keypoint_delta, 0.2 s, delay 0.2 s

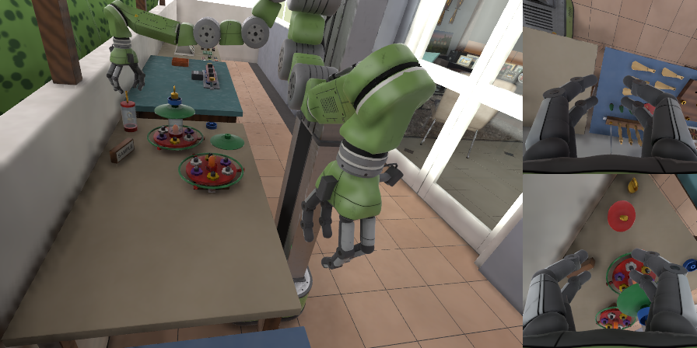R -479 396 1132, 1 100 -1, 61 0 79, 62, tips 18 -39 146, 18 39 146, -18 39 147, -18 -39 147. L 152 327 321, 0 100 0, 38 0 -92, 36, tips 18 26 147, 18 -26 147, -18 -26 147, -18 26 147. Base. Camera 611, 7 54 84, 99 -13 0

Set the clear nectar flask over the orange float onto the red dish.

R467500554490500500503501501i500500501m500500500r500500500 L500500500500499501500500501t500500500i500500500m500500500r500500500 B500500500
